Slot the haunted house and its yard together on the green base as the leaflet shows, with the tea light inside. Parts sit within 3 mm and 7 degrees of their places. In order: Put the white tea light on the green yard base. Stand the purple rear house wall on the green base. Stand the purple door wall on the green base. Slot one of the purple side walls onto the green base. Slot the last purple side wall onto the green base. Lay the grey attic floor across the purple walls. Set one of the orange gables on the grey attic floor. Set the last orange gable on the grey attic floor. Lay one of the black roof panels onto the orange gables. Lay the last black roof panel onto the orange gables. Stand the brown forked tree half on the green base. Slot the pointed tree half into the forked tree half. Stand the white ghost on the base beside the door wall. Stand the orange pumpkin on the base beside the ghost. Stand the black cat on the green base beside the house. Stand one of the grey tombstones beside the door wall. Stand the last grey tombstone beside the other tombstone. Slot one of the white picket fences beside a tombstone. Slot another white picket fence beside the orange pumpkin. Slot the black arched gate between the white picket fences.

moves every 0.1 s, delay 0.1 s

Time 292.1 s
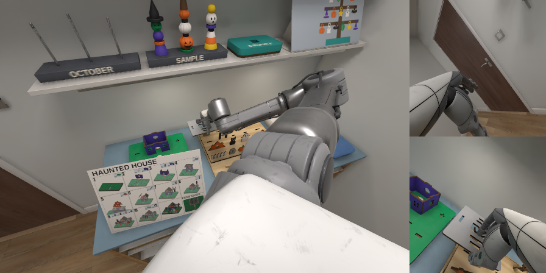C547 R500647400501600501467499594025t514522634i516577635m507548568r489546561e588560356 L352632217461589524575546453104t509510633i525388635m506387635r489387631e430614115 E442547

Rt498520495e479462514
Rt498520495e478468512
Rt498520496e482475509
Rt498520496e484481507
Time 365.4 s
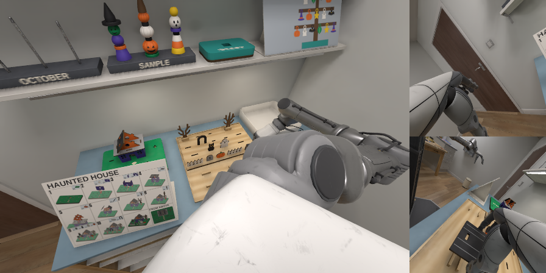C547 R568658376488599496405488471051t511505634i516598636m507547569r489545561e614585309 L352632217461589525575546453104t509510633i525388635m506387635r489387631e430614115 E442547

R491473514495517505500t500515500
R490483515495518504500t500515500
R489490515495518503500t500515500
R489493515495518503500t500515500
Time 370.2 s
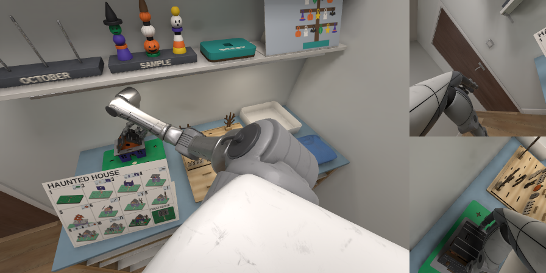C547 R406652393439576478572565526052t511505634i517598636m507548568r488546560e488615346 L353632217461589525575546453104t509510633i525388635m506387635r489387631e432613115 E442547

Rt499514500
Rt499514500
Rt499515500
Rt499515500
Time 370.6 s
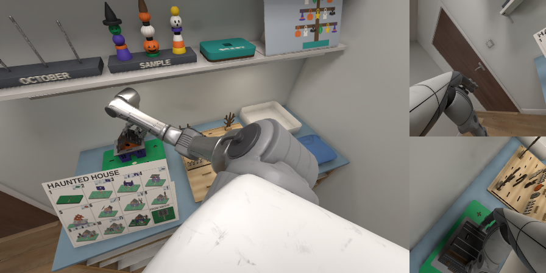C547 R405652393439576478572565526052t511505634i517598636m507548568r488546560e487615346 L353632217461589525575546453104t509510633i525388635m506387635r489387631e432613115 E442547

Rt499515500
Rt499514500
Rt499514500
Rt499515500
Rt499515500
Rt499515500
R502499500t499515499
Rt499514499
R502499500t499514499
Rt499514500
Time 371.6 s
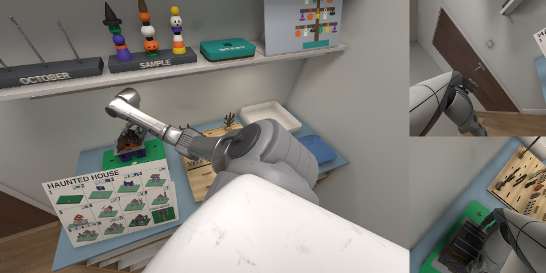C547 R405652393439576478572565526052t511505634i517598636m507548568r488546560e487615346 L353632217461589525575546453104t509510633i525388635m506387635r489387631e432613115 E442547

Rt499514500
Rt499514500
R502499500t499515500
R503500501500501500500t499515500
R503500501t499515500
Rt499514500
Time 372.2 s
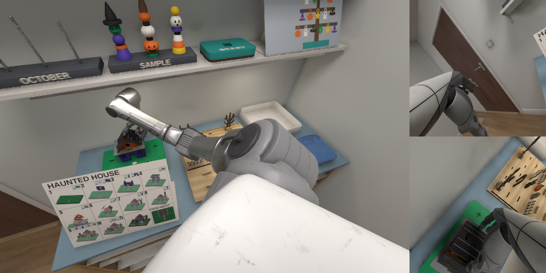C547 R406652393439576478572565526052t511505634i517598636m507548568r488546560e487615346 L353632217461589525575546453104t509510633i525388635m506387635r489387631e432613115 E442547

Rt499514500
R501499500t499515500
Rt499515500
Rt499515500
Rt499514500
Rt499514500
Rt499515500
Rt499515500
R501500499499500500500t499515500
R500501499t499514500
Rt499514500
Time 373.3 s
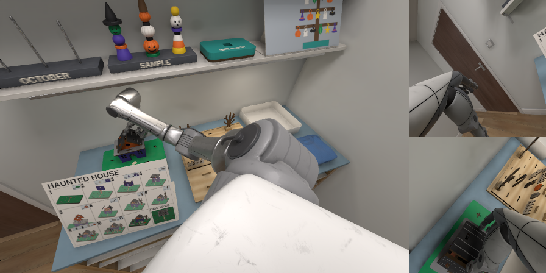C547 R406652393439576478572565525052t511505634i517598636m507548568r488546560e487615346 L353632217461589525575546453104t509510633i525388635m506387635r489387631e432613115 E442547

R500500499t499515500
R500500499t499515500
R500500499t499515499
R500500499t499514499
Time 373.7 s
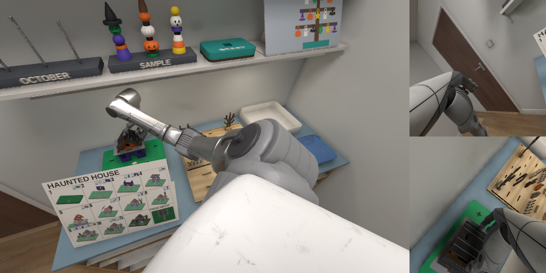C547 R405653393439576478572565525052t511505634i517598636m507548568r488546560e487615346 L353632217461589525575546453104t509510633i525388635m506387635r489387631e432613115 E442547

Rt499514499
Rt499514500
Rt499514500
Rt499514500
Rt499515500
Rt499515500
Rt499515500
R501500500t499514500
Rt499514500
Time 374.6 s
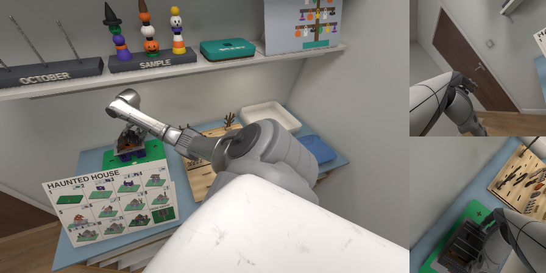C547 R405653393439576478572565525052t511505634i517598636m507548568r488546560e487615346 L353632217461589525575546453104t509510633i525388635m506387635r489387631e432613115 E442547

R500500499500500501500t499515500
R500500499t499515500
R501500499500500501500t499515500
R501500500t499515500
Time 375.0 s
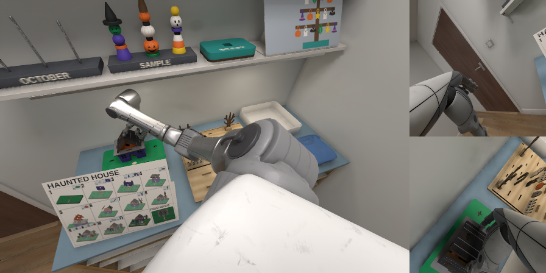C547 R404654393439576478571565525052t511505634i517598636m507548568r488546560e487616345 L353632217461589525575546453104t509510633i525388635m506387635r489387631e431613115 E442547

Rt499515500
Rt499515500
Rt499515500
Rt499515500
Rt499515500
Rt499507500i500493500
Rt500500499i500499500
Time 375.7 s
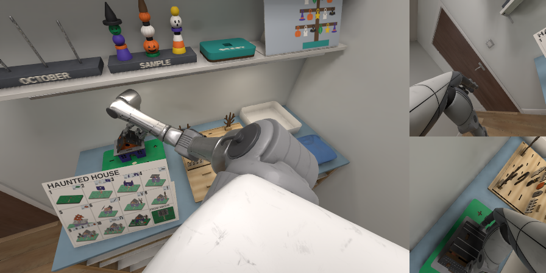C547 R404654393438575478571566525052t511505634i517598636m507548568r488546560e487616345 L353632217461589525575546453104t509510633i525388635m506387635r489387631e431613115 E442547

R502500500t500499500i500501500
hold
R502499500t500500501i500501500
R502498500t500500501i500502500
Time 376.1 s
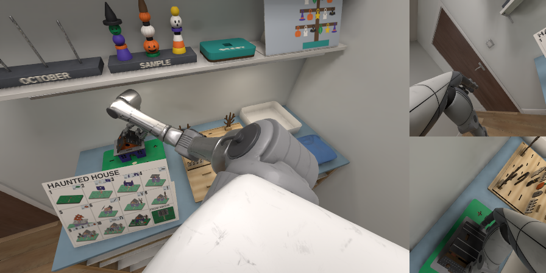C547 R405654393438575478571566525055t511503634i517599636m507548568r488546560e487616345 L353632217461589525575546453104t509510633i525388635m506387635r489387631e431613115 E442547

R503497500t500499500i500504500
R503497500
R506493501t500497500i500501500m500499504r500499504
R512487503m500499506r500498505
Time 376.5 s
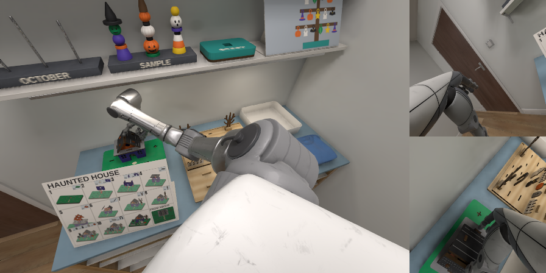C547 R405653393438575478571566525057t511502634i517603636m507548568r488546560e488616345 L353632217461589525575546453104t509510633i525388635m506387635r489387631e432613115 E442547

R516487504503497501500t500498500m500499508r501499506
R518494501508491501500m500500507r501499506
R519499499512487501500m500500505r501499505
R518502498512486501500m500500503r500499504
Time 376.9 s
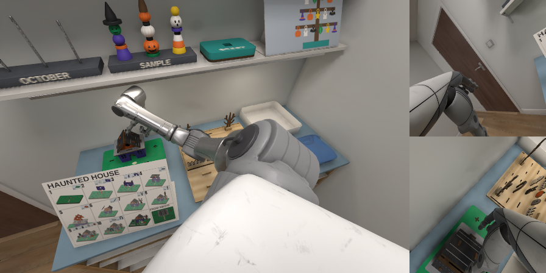C547 R412649394439577479568564536059t510499634i517602636m507547577r489544568e493618347 L353632217461589525575546453104t509510633i525388635m506387635r489387631e432613114 E442547

R517503498512486500500m500500502
R516503497512486500500e529505504
R515503497512486500500
R516503497512486500500
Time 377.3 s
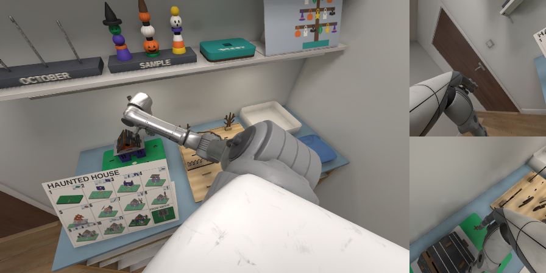C547 R419651394444580481558555561059t510499634i517602636m507547580r489543571e506622347 L353632217461589525575546453104t509510633i525388635m506387635r489387631e431613115 E442547

R516502498512486499500
R516502498511486498500
R515503497511485498500
R515503497511485499500
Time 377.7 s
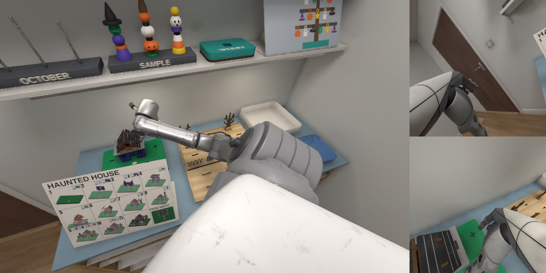C547 R425652393449585484544541580059t510499634i517602636m507547580r489543571e518623348 L353632217461589525575546453104t509510633i525388635m506387635r489387631e431613115 E442547

R515503497511485499500
R516503497511485498500
R513503497508488498500
hold
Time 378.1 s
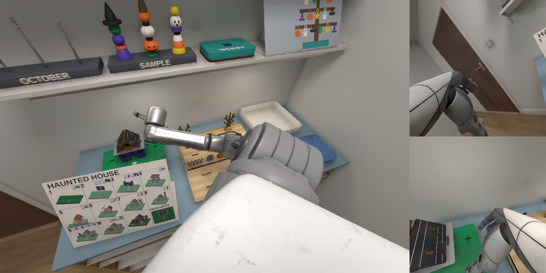C547 R432654392455589488525526593059t510499634i517602636m507547580r489543571e530623349 L353632217461589525575546453104t509510633i525388635m506387635r489387631e431614115 E442547

hold
R500499500
hold
hold
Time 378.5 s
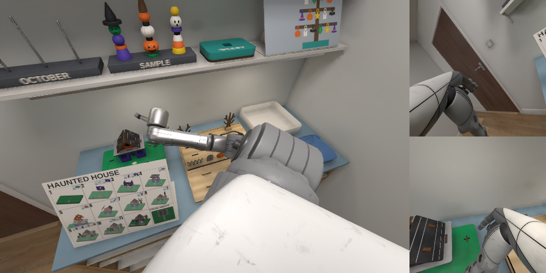C547 R432655392456589488523524594059t510499634i517602636m507547580r489543571e533622349 L353632217461589525575546453104t509510633i525388635m506387635r489387631e431614115 E442547

R514500500502496500500t500501500e517496502
R527502500505493500500t501504500i500497500e534494501
R539503502507490500500t501507500i499493500e547491498
R544503503508488500500t501510500i499491500e553487496
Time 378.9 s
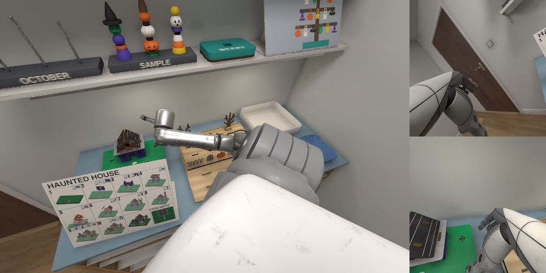C547 R440655392457590489517520597055t511502634i517600636m507547580r489543571e540621349 L353632217461589525575546453104t509510633i525388635m506387635r489387631e431613115 E442547

R545500507509486499500t502510500i500491499
R543497511509486499500t502510500i500491499
R540493518508486499500t501510500i500491500
R536488524508487499500t502510500i500490500
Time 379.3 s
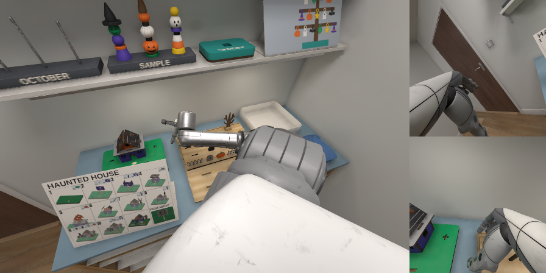C547 R458655396460591492497507600037t513514634i516588635m507547580r489543571e562613348 L352632217461589525575546453104t509510633i525388635m506387635r489387631e431614115 E442547

R530482531508488498500t501508500i500489500e529463511
R525480535508489498500t501507500i500489500e521461514
R520480534506490499500t501507500i500489500
R516483530505491500500t501508500i500495500
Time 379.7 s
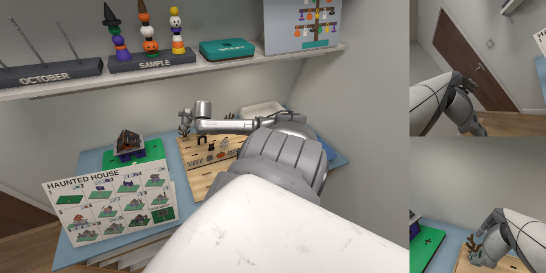C547 R470648410464593496479496598020t514524634i516575635m507547580r489543571e575598352 L352632217461589525575546453104t509510633i525388635m506387635r489387631e431614115 E442547

R512492522503494500500t501508500i500495500
R508501514502496500500t500503500i500497500
R504505506i500499500
R501504501t500504499i501495499
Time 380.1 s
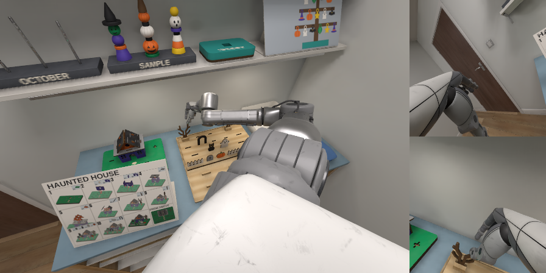C547 R474646419465593496470492595010t515532634i516569636m507547580r489543571e578589355 L352632217461589525575546453104t509510633i525388635m506387635r489387631e431614115 E442547

R500502499t500501500i500499500
Rt500502500i500498500
Rt500506498i500494498m500500499r500500498
Rt499500500i500499500m500500501r500500501
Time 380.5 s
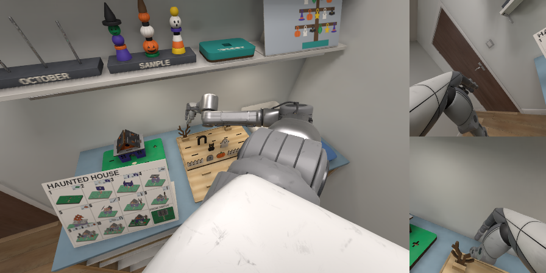C547 R474648419464593497470492595007t516533634i517567635m507547580r489543571e578590354 L352632217461589525575546453104t509510633i525388635m506387635r489387631e431614115 E442547

Rt500499501i500502501r500500501
Rr500500501
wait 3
R500499498
hold
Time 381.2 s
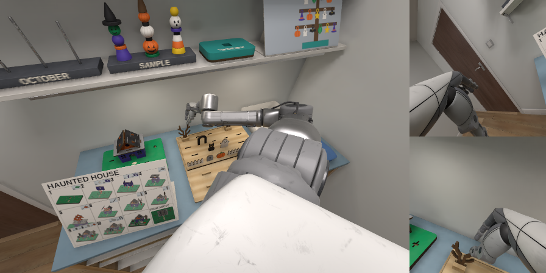C547 R474648419464593497470492595007t516534635i517567636m507547581r489543571e578591354 L352632217461589525575546453104t509510633i525388635m506387635r489387631e431614115 E442547

hold
hold
R501513499
R501527498
R501530498
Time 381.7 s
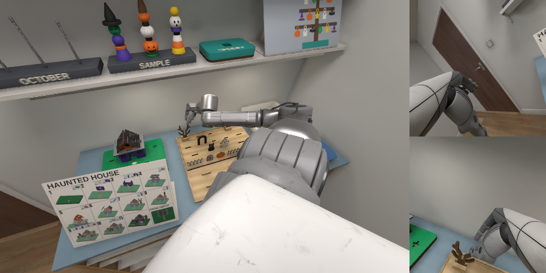C547 R474650419465593497470492595007t516534635i517567636m507547581r489543571e577592354 L352632217461589525575546453104t509510633i525388635m506387635r489387631e431614115 E442547

R501525499501500500500
R501514499
hold
R500499498
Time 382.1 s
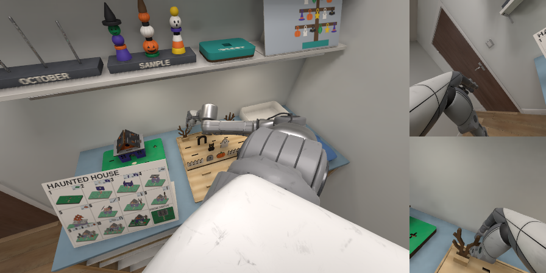C547 R474660418465594497470492595007t516534635i517567636m507547581r489543571e575600350 L352632217461589525575546453104t509510633i525388635m506387635r489387631e431614115 E442547

hold
Rt501503500i500497500
Rt501507500i500494500
R500500500i500493500
